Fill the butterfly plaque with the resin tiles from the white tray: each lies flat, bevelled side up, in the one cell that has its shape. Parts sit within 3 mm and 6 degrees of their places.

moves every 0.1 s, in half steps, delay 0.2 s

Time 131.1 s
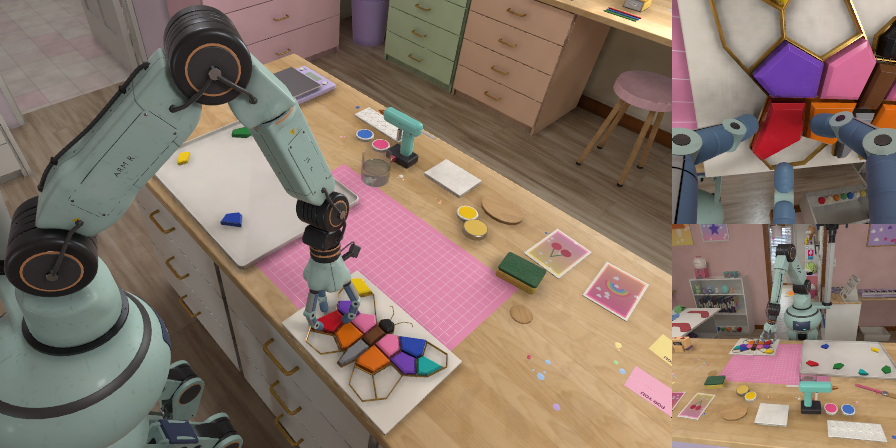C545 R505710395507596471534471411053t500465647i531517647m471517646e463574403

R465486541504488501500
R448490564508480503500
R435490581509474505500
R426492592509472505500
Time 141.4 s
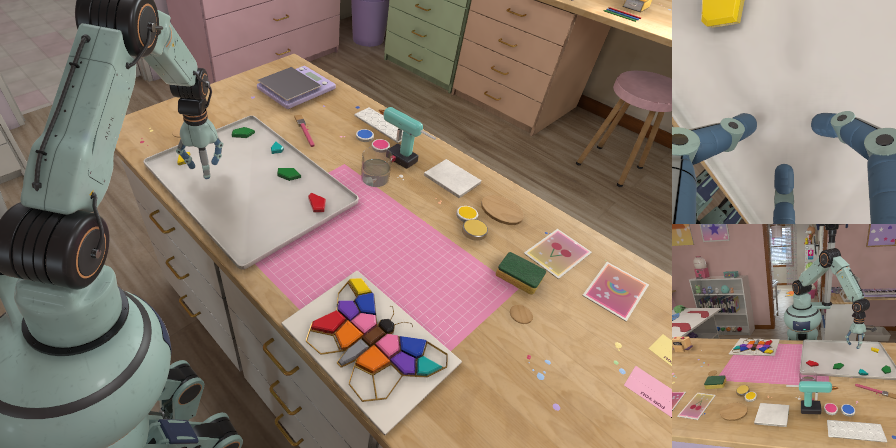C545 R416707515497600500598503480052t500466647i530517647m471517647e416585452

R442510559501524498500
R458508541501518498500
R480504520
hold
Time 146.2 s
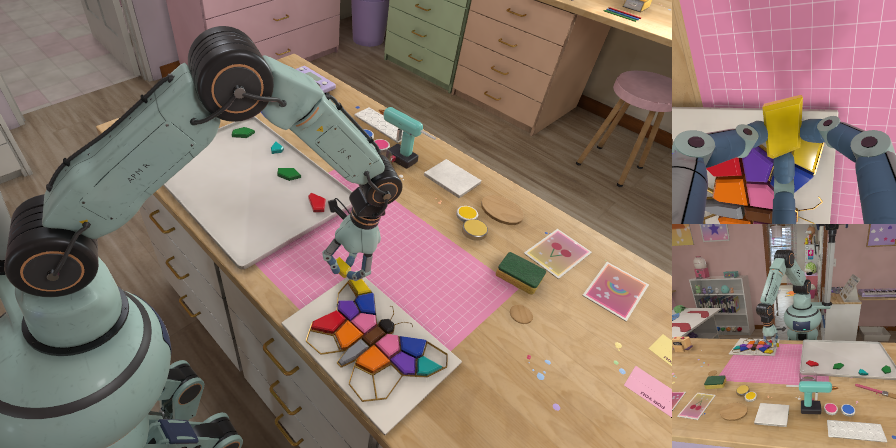C545 R517705420480598495596521516024t500479645i520511646m486508644e471583405

R591506416498486503500
R593506413498486503500t500508497
R590508413498486503500
R587508418498486503500
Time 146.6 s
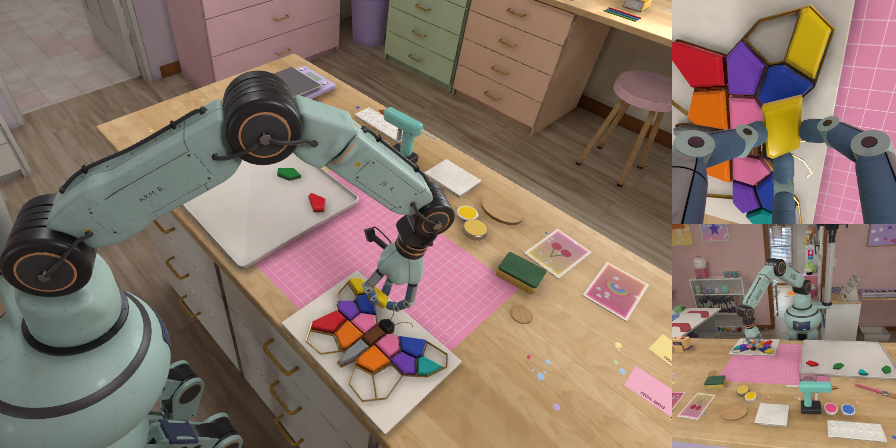C545 R537706401477597491593524527024t500479645i520510645m486508643e482595395

R579508425496488502500
R564508441497490500500
R542508462497492500500
R522504482
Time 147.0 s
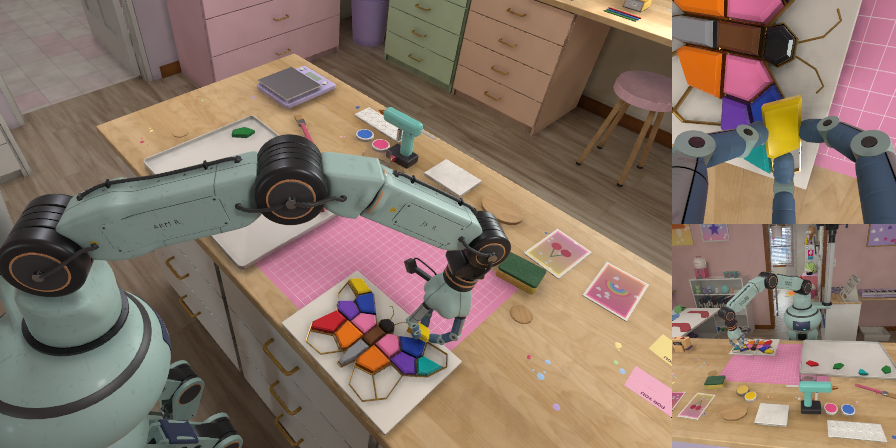C545 R556707383475596488589528536024t500479645i520510645m486508643e491616385

R506502495
hold
hold
hold
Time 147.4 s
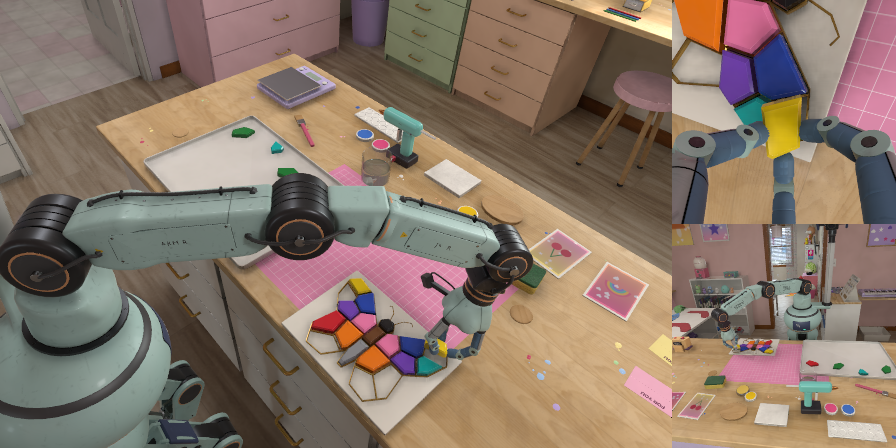C545 R562708377475596486588529538024t500479645i520510645m486508643e493627382

Ri493493497m501497500
R502504501498500496500
R504508501493502487500
R506510499491502485500
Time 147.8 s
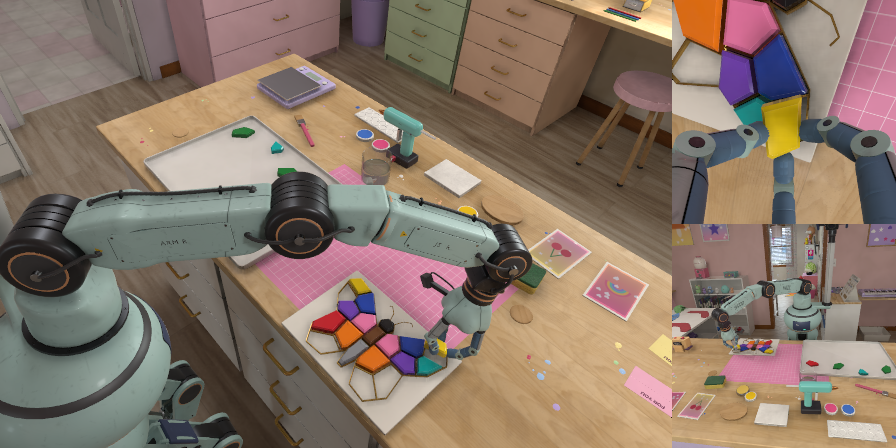C545 R562708377475596486588528538024t500479645i520510645m486508644e493626382

R503514500493502489500
R503516500496500495500
R502512501
R500510500498500499500
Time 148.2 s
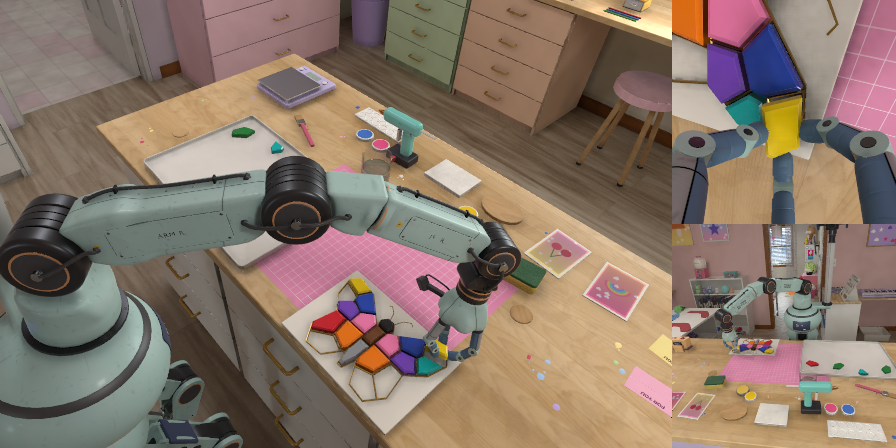C545 R563710377483597481591523536023t500479645i519510646m486507644e492620384

hold
Rt501507497m502498498
hold
hold
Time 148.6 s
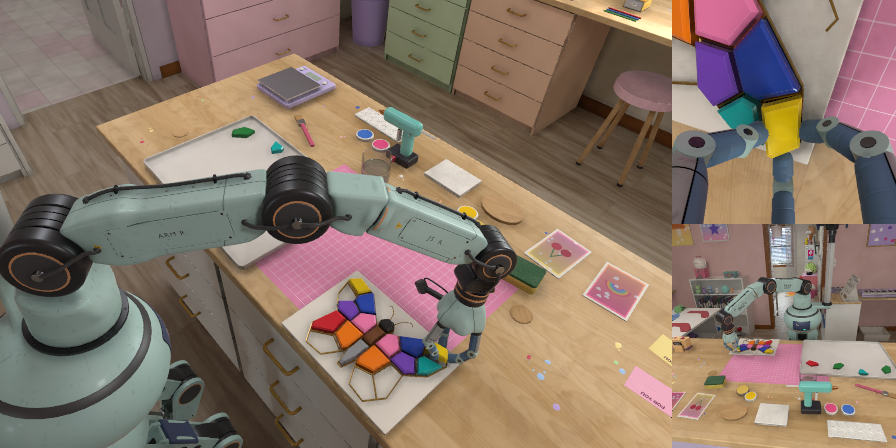C545 R563712377484597480591522536024t500479646i519510646m486507644e492621385

R500502500t500504499i497496499m501499500
Rt500501500i499500500m500500501
Rt500499500i502501500m498501501
R500500500t500497499i504502500m496502500
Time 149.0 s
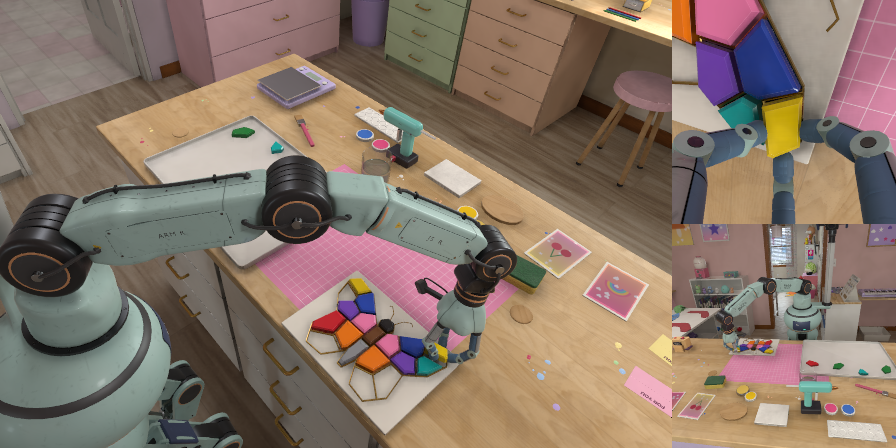C545 R563712377484597480591522536024t500478646i520511646m486507644e492621385

R502488501t500492499i508505500m489506501
R502476501t500491500i509505500m489507501
R500474500i505503501m491506502
R498478499t500498500m495504501
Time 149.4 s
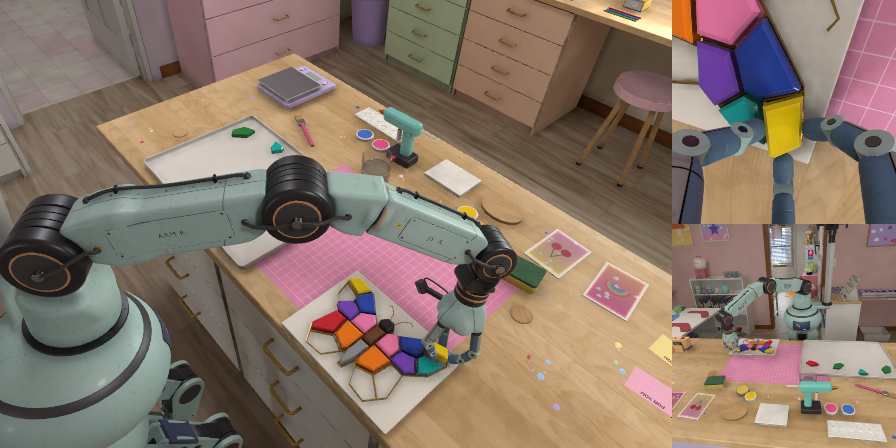C545 R563712377484597480591522536033t500473646i524513646m482510645e492620385

R500486500i499500500m497502501
Rt500501501i499500500
hold
hold
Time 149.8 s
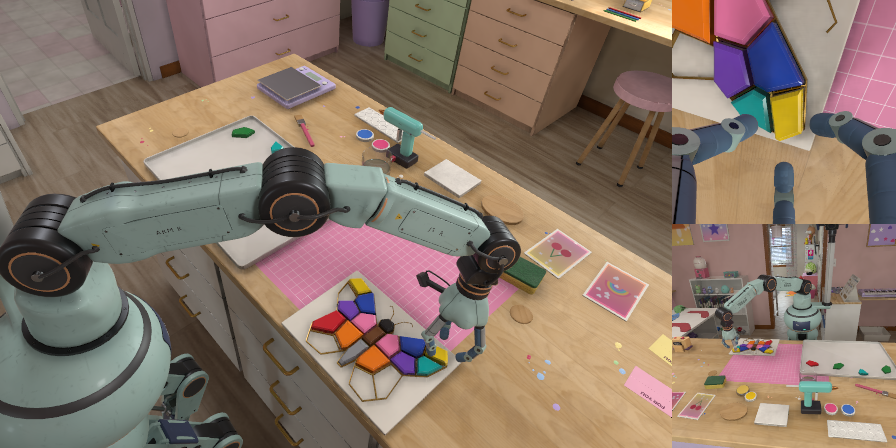C545 R563707377484597480591522536048t500467646i529516647m473516646e491617385

hold
B500504500
B500509500
B500515500
B500521500
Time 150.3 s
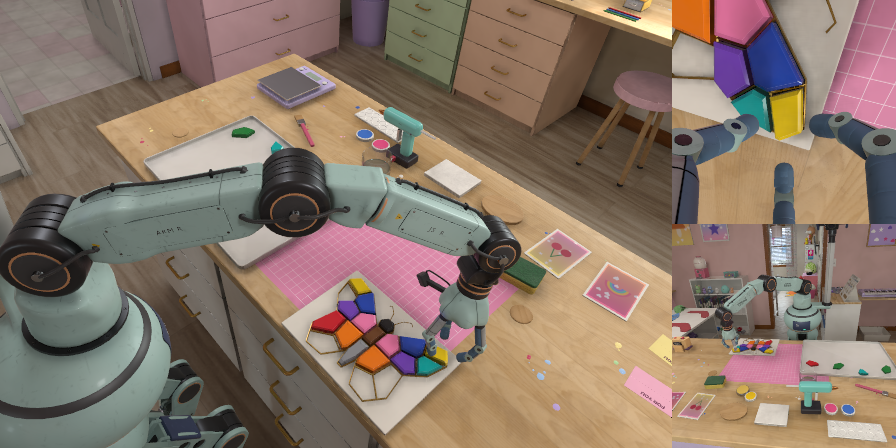C545 R563707377484597480591522536048t500468647i528516647m472516647e491617385

B500527499
B501530499
B501532500
B500534500
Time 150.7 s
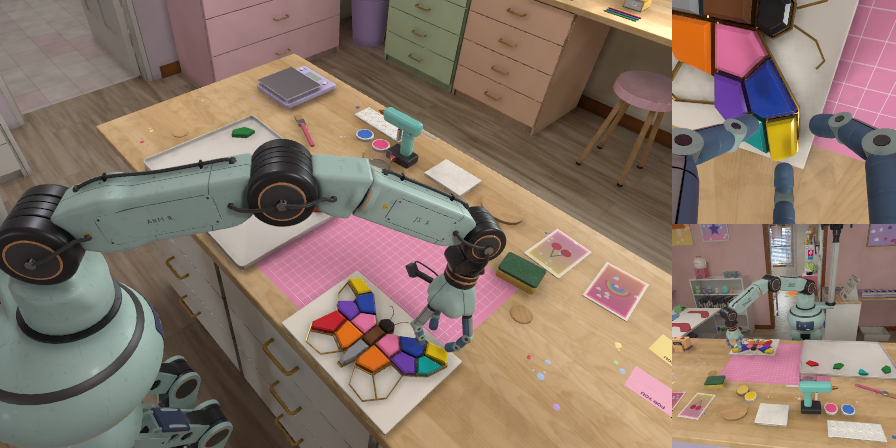C545 R557707384484597480591522536048t500468647i528516647m472516647e485617392

B500535499
B500534499
B500531500
B500528500
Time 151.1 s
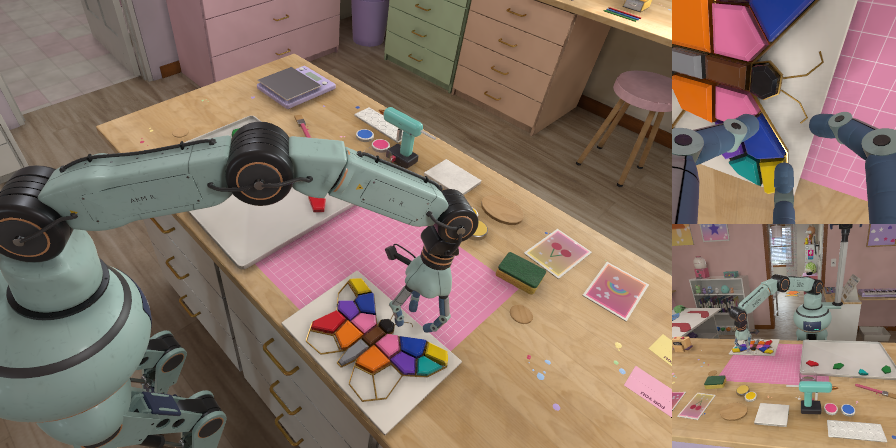C545 R547707395484597480591522535048t500468647i528516647m472516647e476617403

B501524499
B501519499
B500512500
B500506500
